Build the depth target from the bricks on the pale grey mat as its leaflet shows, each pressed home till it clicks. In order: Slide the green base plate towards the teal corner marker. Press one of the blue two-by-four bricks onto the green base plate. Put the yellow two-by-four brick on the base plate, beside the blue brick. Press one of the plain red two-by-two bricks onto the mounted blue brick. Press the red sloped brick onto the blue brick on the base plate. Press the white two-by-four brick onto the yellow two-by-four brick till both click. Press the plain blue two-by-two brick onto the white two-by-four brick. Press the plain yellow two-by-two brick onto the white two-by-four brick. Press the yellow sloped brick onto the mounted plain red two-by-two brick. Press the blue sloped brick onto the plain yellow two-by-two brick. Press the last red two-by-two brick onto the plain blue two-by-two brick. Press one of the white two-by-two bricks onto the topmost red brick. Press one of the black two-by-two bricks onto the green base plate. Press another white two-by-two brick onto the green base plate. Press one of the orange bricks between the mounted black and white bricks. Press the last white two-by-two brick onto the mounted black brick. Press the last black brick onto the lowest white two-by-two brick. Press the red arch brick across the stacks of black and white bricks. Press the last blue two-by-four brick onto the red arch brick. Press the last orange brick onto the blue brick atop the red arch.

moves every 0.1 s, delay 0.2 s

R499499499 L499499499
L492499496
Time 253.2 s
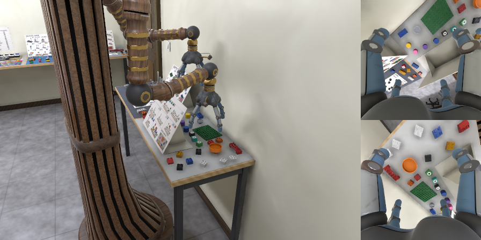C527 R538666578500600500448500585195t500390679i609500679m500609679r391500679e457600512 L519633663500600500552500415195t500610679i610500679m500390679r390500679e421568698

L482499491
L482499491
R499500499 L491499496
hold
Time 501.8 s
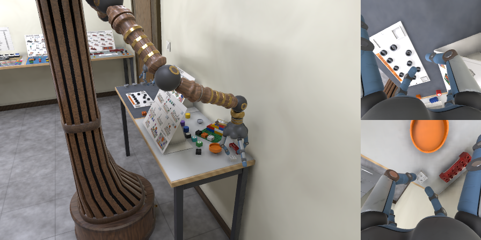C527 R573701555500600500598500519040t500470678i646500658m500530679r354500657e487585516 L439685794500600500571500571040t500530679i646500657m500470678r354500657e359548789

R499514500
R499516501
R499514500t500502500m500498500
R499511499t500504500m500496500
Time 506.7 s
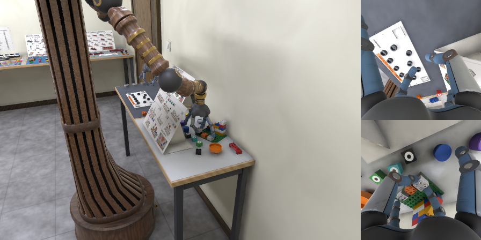C527 R530704625500600500569500573024t500478677i615500677m500522677r385500677e489595537 L438686794500600500571500571040t500530679i646500657m500470678r354500657e359548789

R499502499t500508496m500488494
R499501499t500499500m500500501
Rm500501500
R499501498t500499500m500501500
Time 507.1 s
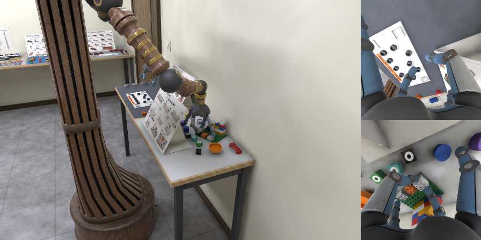C527 R531704625500600500569500573026t500477677i615500677m500522678r385500677e489595537 L439686794500600500571500571040t500530679i646500657m500470678r354500657e359548789

Rt500499499m500502499
R499499499t500497499m500502499
R499492499m500502499e505495499
R500484498500502500500t500499500
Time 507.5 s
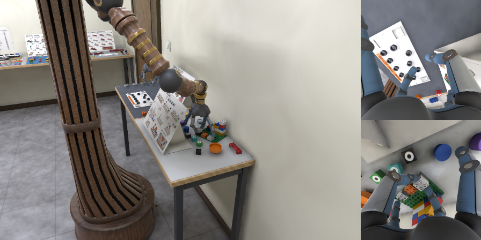C527 R531704624500600500568500573031t500475677i615500677m501525678r385500677e489595536 L439686794500600500571500571040t500530679i646500657m500470678r354500657e359548789

R500481492500509500500t500500501i507500497m500502501r493500497
R499483486501516501500t500499501i517500491m500503501r484500491
R498489482501523501500t500498501i520500489r483500491
R498495479501527501500t500497501i516500490m500503501r484500490
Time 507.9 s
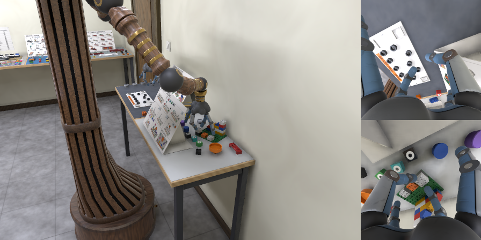C527 R530697622500600501578500563035t500473677i622500675m501527678r379500674e487594531 L439686794500600500571500571040t500530679i646500657m500470678r354500657e359548789

R499499478501528501500i513500490r486500491
R499501478501528500500i506500495r487500490e476511490
R498503478501529500500i507500495e475511492
R499503478501529500500i505500496r496500496
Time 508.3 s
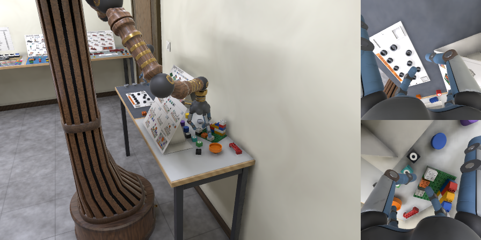C527 R530695614499600503595500530040t500470678i636500666m501530679r361500663e476599525 L439685794500600500571500571040t500530679i646500657m500470678r354500657e359548789

R498502478501528500500i505500496r496500496
R498502478501528500500i505500495
R499503478501528500500
R498503478500528500500i503500497
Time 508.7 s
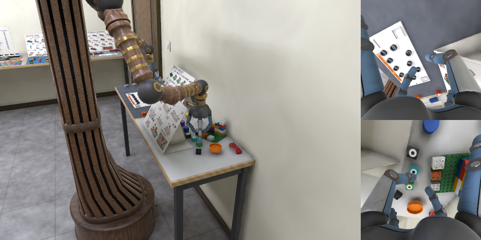C527 R530697604501600505599500485040t500470678i643500661m501530679r358500661e462605522 L439686794500600500571500571040t500530679i646500657m500470678r354500657e359548789

R498502478500528499500i503500497e475510500
R499502478501528499500i503500497
R499503478501528499500i503500497e482504497
R498503478500528499500i503500497e495493486
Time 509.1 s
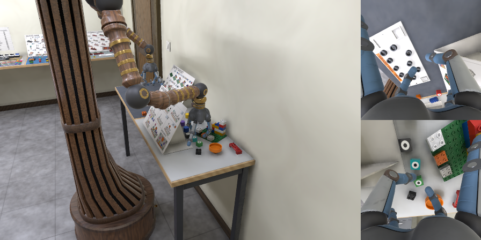C527 R529698595503600505583500444040t500470678i641500662m501530679r358500661e449610522 L439686794500600500571500571040t500530679i646500657m500470678r354500657e359548789

R498502478500527499500i506500494e505486478
R499502477501528499500e507484476
R498502478501528499500e508483477
R498502479501528499500e509483479
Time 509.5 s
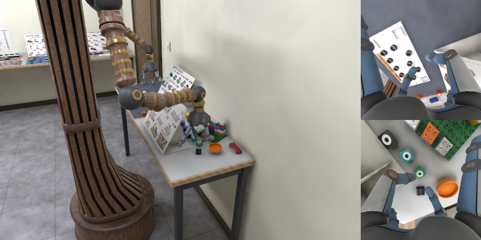C527 R529699584508600503546500411040t500470678i640500663m501530679r358500661e448605514 L439686794500600500571500571040t500530679i646500657m500470678r354500657e359548789

R498502480501526499500e504489486
R498502482500523500500i506500495e499494491
R498502486500518500500e501495494
R499501488500514499500i503500497e498498497
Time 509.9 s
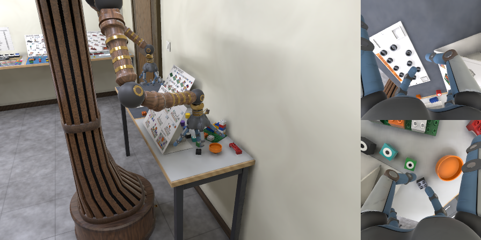C527 R528700577510600501511500401040t500470678i640500663m501530679r358500661e449600507 L439685794500600500571500571040t500530679i646500657m500470678r354500657e359548789

R499500491500510499500i503500497e495502500
R499500494500507500500
hold
hold
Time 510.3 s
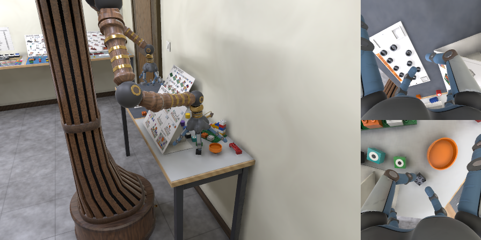C527 R528701572510599499491500400040t500470678i645500659m501530679r358500661e447600506 L439686794500600500571500571040t500530679i646500657m500470678r354500657e359548789

hold
R500507499
R500515499
R499517500
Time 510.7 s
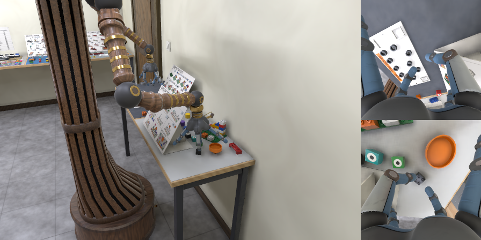C527 R528701572510599499489500401040t500470678i646500657m501530679r358500661e447600506 L439685794500600500571500571040t500530679i646500657m500470678r354500657e359548789

R499515500t500502500m499498500r496500496
R500511499t500504500m499495500
R499507499
Rt500504500m500495500r496500496
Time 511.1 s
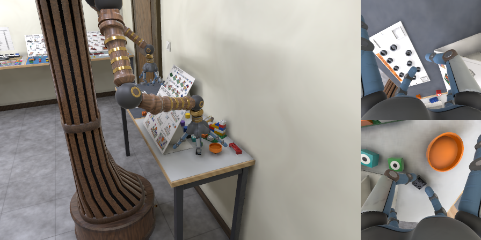C527 R528708572510600499489500401039t500471678i646500657m500529679r358500661e447602509 L439686794500600500571500571040t500530679i646500657m500470678r354500657e359548789

Rt500504500m500495500
R500500499t500504500m500495500
R500499499t500499500m500499499
R500491499t500511494i496500503m500483490r497500498
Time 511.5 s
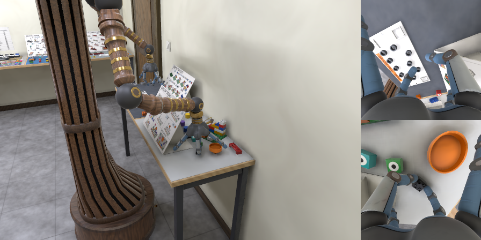C527 R528709572510599499489500401029t500476679i646500657m500524679r359500662e447603509 L439685794500600500571500571040t500530679i646500657m500470678r354500657e359548789

R500482499t500523486i493500506m500467478r501500501e502494493
R501474501500495500500t500531479i492500506m500458468r505500504e507489489
R502470504500489500500i492500506m500459470r509500507e512486487
R504475509500481500500t500529481i492500506r509500507e521483488
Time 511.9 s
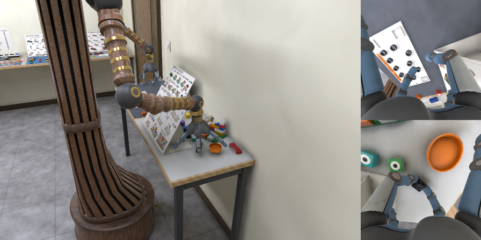C527 R528704572510599499490500400025t500477678i642500661m500522677r358500661e448600506 L439686794500600500571500571040t500530679i646500657m500470678r354500657e359548789

R507483513500473500500i492500505r508500506
R508491514500470501500i492500505r506500504
R508496514501471501500i492500505
R507499514501471500500i492500505e531482499
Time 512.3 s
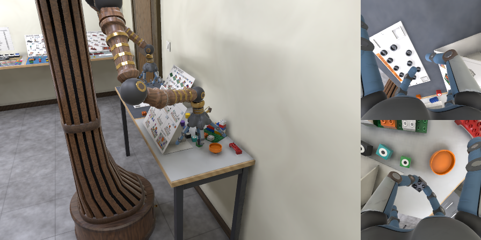C527 R531694577511599502524499403024t500478677i632500668m499522677r368500669e459592502 L439685794500600500571500571040t500530679i646500657m500470678r354500657e359548789

R507500514501471500500i492500504r503500501e533481501
R507500514501471500500i492500504m501459469r504500502e532482504
R507500514501470500500i493500504r505500503
R508500513500470500500i495500503r506500503
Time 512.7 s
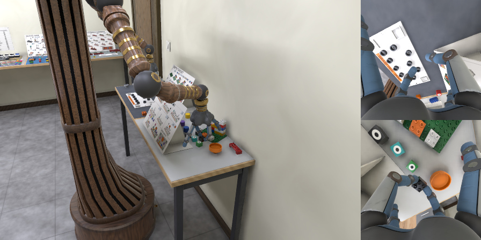C527 R535694584508599506565500424024t500478677i622500673m499522677r373500672e473584502 L439685794500600500571500571040t500530679i646500657m500470678r354500657e359548789

R508500514500471500500
R507500514501471500500e531484513
R507500514501471500500i498500501r504500501e531483514
R507500514500471500500
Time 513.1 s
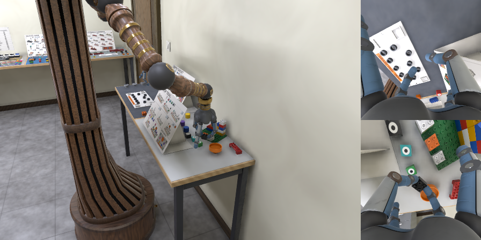C527 R538695591504600509592500461024t500478677i617500676m500522677r380500675e486577507 L439686794500600500571500571040t500530679i646500657m500470678r354500657e359548789

R507500514500471500500m501459470r504500502
R508499514501470500500
R507500514501470500500e525488522
R507500514500471500500e525488524
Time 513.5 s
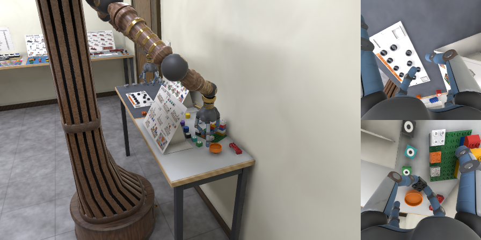C527 R541695598500599510600500506024t500478677i615500677m500522677r383500677e498571514 L439685794500600500571500571040t500530679i646500657m500470678r354500657e359548789

R508500514500471500500e522491525
R507501513500473500500e518494524
R506501512500476500500e515496522
R504502510500481500500e511498519
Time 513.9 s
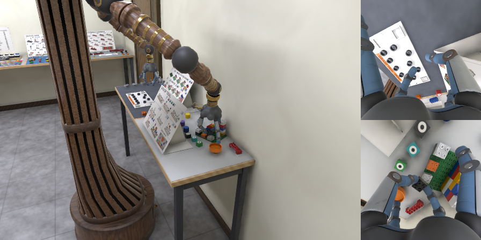C527 R545695604495599509587500550024t500478677i615500677m500522677r385500677e507566524 L439686794500600500571500571040t500530679i646500657m500470678r354500657e359548789

R503504507500485500500e508500517
R502507503501491500500
R500509501501496500500
R500507499
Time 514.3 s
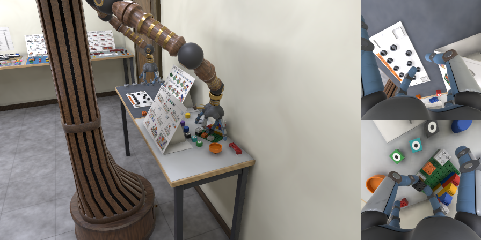C527 R547697609492599507570500572024t500478677i615500677m500522677r385500677e511566530 L439686794500600500571500571040t500530679i646500657m500470678r354500657e359548789

R499504499
R500502499
hold
hold
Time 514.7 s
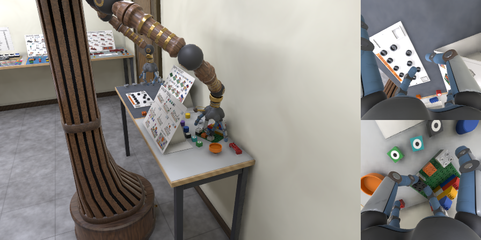C527 R547700609492599507568500573024t500478677i615500677m500522677r385500677e510567531 L439685794500600500571500571040t500530679i646500657m500470678r354500657e359548789

hold
R499500499499500500500
R499501499
R500502499499501500500
R500504499
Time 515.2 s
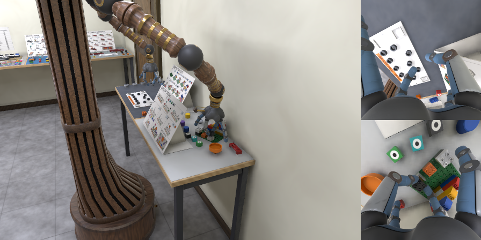C527 R547700609492599507568501573024t500478677i615500677m500522677r385500677e511568532 L439685794500600500571500571040t500530679i646500657m500470678r354500657e359548789

R499504499
R499504499m499459470
R499505499
R499507499
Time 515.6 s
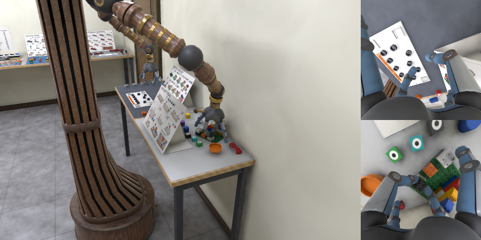C527 R547703609492600506569501573024t500478677i615500677m500522677r385500677e510569533 L439686794500600500571500571040t500530679i646500657m500470678r354500657e359548789

R499509499
R499511499
R499509499
hold
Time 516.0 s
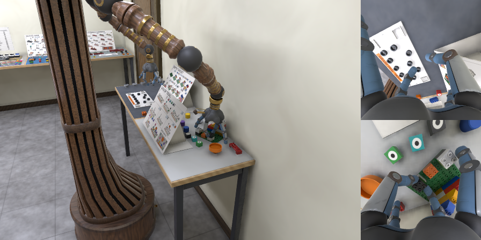C527 R547704609492600506569501573024t500478677i615500677m500522677r385500677e510570534 L438685794500600500571500571040t500530679i646500657m500470678r354500657e359548789

hold
R499506499
R499503499t500522487m500468479
R499502499t500508496m500488494
R499500499t500499500m500500501e502498502
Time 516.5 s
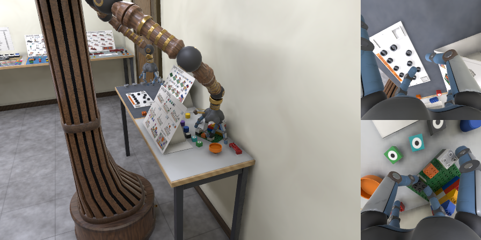C527 R547704609492600506569501573024t500478677i615500677m500522677r385500677e510570534 L439686794500600500571500571040t500530679i646500657m500470678r354500657e359548789

Rt500499500m500501500
Rt500499499m500501499
Rt500499499m500502499
Rt500498499m500502499
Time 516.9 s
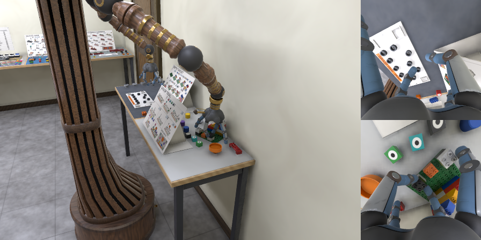C527 R547704609492600506569501573029t500475678i615500677m500524678r385500677e510569534 L439686794500600500571500571040t500530679i646500657m500470678r354500657e359548789

R498498498t500498500m500502500
R498496498
R499492498t500501500
R500487497501499501500t500501500
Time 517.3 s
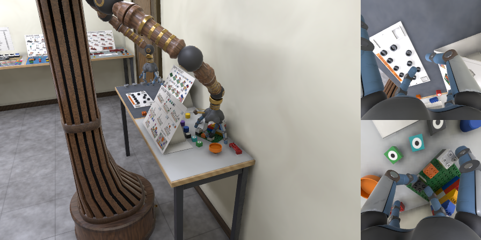C527 R547703609492600506569501573033t500473677i615500677m500526677r385500677e510569533 L439685794500600500571500571040t500530679i646500657m500470678r354500657e358548789

R507483492505497505500
R513481487509496509500t500498501i515500492m500502501r485500492
R515484486510496510500t500497501i520500489m500503501r480500488
R513490487509496509500t500497501i524500485r479500487
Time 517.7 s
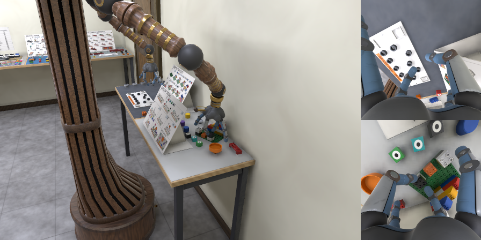C527 R549697607487599510567501575033t500474677i615500677m500526677r384500677e509567529 L439686794500600500571500571040t500530679i646500657m500470678r354500657e358548789

R509494491506497507500t500497501i516500489r484500489
R505496495504498504500i511500491r488500491
R502497498502499502500i506500494m500501501r492500494
Ri504500496r495500496
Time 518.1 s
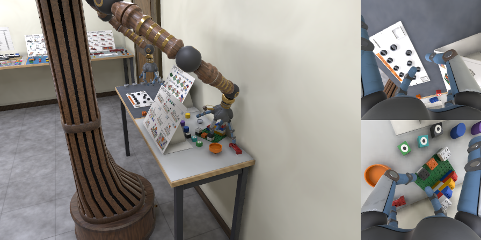C527 R554693603474594520562500578039t500471678i641500662m500529678r361500663e508569528 L439685794500600500571500571040t500530679i646500657m500470678r354500657e358548789

hold
R499500499
R499501499e503499505
R498508499e502503508
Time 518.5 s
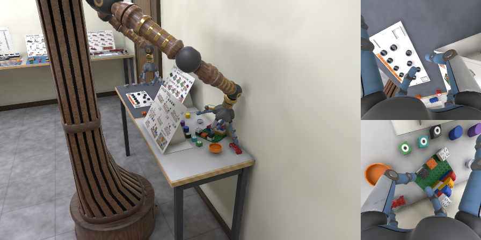C527 R554692603473594521562500578041t500470678i645500658m500530679r354500658e508569528 L439685794500600500571500571040t500530679i646500657m500470678r354500657e358548789

R498515500e500509512
R498515500
R499510499
R499507499
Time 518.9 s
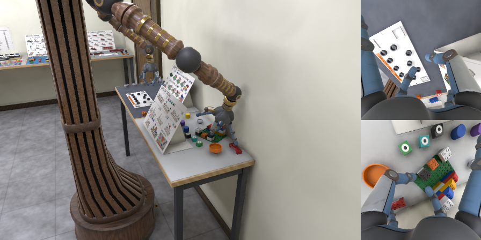C527 R553697603473594521562500579041t500470678i645500658m500530679r354500658e508571532 L439686794500600500571500571040t500530679i646500657m500470678r354500657e359548789

R499504499r501500501
R498503496
R497502493
R495501489
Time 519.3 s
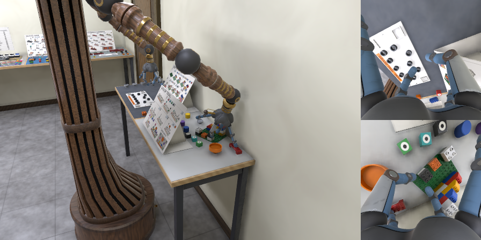C527 R553700603474594520562500578041t500470678i645500658m500530679r354500657e508572532 L438686794500600500571500571040t500530679i646500657m500470678r354500657e359548789

R493501485
R490501481
R488501480r502498501
R490500481r502498501
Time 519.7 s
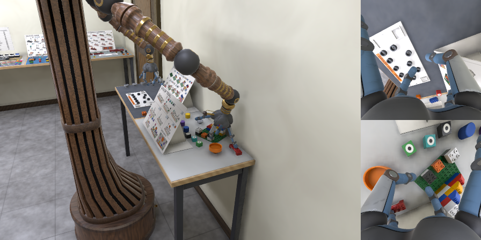C527 R551700597475595520562500579041t500470678i645500658m500530679r353501657e505572526 L439686794500600500571500571040t500530679i646500657m500470678r354500657e359548789

R492500484r501498500e496500493
R493501488
R495501492r500499500
R497501495r499499499
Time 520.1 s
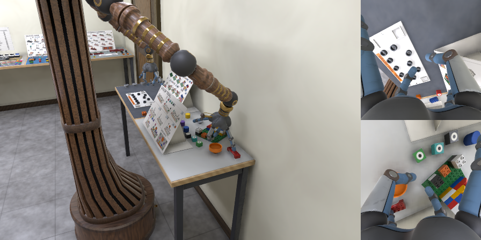C527 R548700591475595520562500579041t500470678i645500658m500530679r353500656e502571521 L439685794500600500571500571040t500530679i646500657m500470678r354500657e359548789

Rr503499503
hold
R499500498r504499504
R499499498
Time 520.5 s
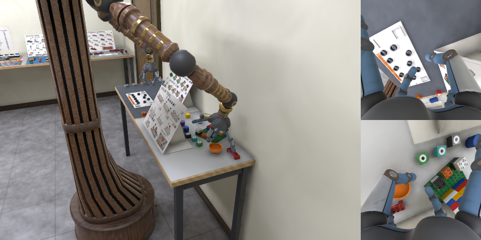C527 R547700590474594520561500579041t500470678i645500658m500530679r352500655e502571520 L439686794500600500571500571040t500530679i646500657m500470678r354500657e359548789

R499493498
R501486497500502501500r504499504
R511487490498507498500r502500502
R521493482495513495500r500501500e502490494
R530500475492518492500r499501499e504490497
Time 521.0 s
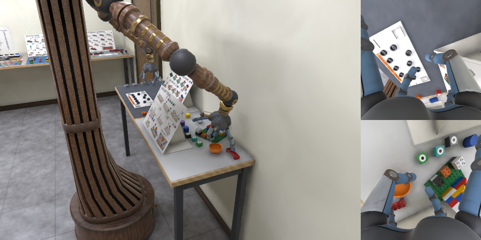C527 R551696587478595520568500574041t500470678i645500658m500530679r356499659e502568517 L439685794500600500571500571040t500530679i646500657m500470678r354500657e359548789

R536505471490521491500e506493502
R535507472490520492500e507496507
R531506475491518493500e509498511
R525505479492515495500e509499513
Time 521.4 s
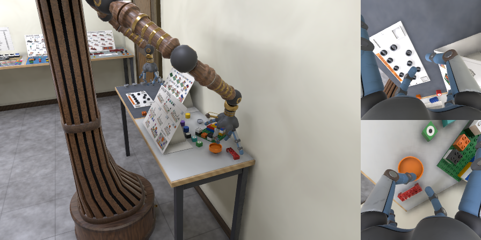C527 R565698576492599511585501553041t500470678i645500658m500530679r355500658e504565517 L439685794500600500571500571040t500530679i646500657m500470678r354500657e359548789

R520504483493512496500
R514503489494508497500
R509501493496505498500
R504500496
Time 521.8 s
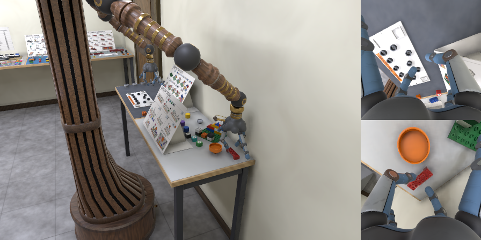C527 R575700568499600502593501536041t500470678i645500658m500530679r355500658e507564522 L439685794500600500571500571040t500530679i646500657m500470678r354500657e359548789

hold
hold
hold
R498507500
R496515501500499500500
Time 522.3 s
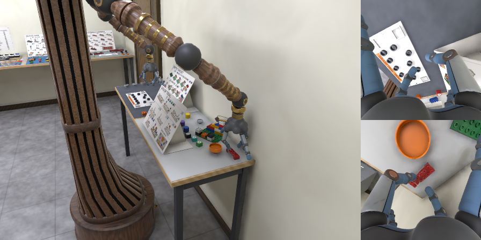C527 R576700567500600500594500534041t500470678i645500658m500530679r355500658e507564522 L439685794500600500571500571040t500530679i646500657m500470678r354500657e359548789

R496517501
R498515499t500502501m500496500
R499511499t500504501m500494500
R499507500t500505500
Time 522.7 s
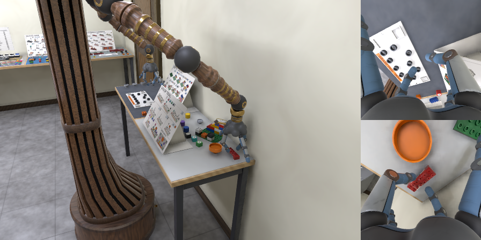C527 R575706568499600500594501535041t500470678i645500658m500530679r355500658e506569526 L439685794500600500571500571040t500530679i646500657m500470678r354500657e359548789

Rt500506500m500494500
R499500499t500506500m500494500
Rt500503500m500497500
R499498499t500511493i497500503m500482489r503500502
